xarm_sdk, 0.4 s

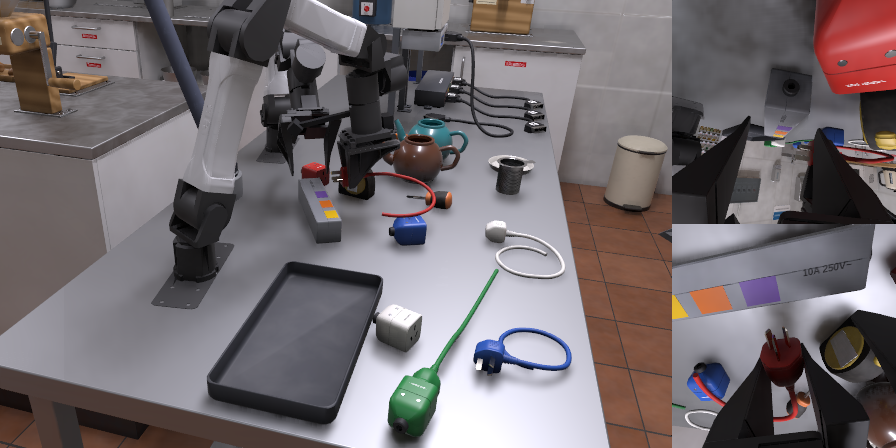R 271 -29 67, 15 1 -99, -36 93 -5, 33. L 186 15 65, 24 -66 -72, 94 33 1, 66. Camera 370 -1062 488, -10 89 -45, 99 13 3
right.set_servo_cartesian([271.3, -29.0, 67.4, -177.3, 8.1, -158.4])
right.set_gripper_position(378)
left.set_servo_cartesian([186.4, 15.4, 65.5, 178.9, 44.3, 108.7])
left.set_gripper_position(753)

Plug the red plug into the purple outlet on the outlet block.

right.set_servo_cartesian([273.2, -32.2, 65.7, -176.9, 7.5, -158.3])
right.set_gripper_position(264)
left.set_servo_cartesian([188.5, 9.9, 56.8, 179.1, 45.2, 109.0])
left.set_gripper_position(685)
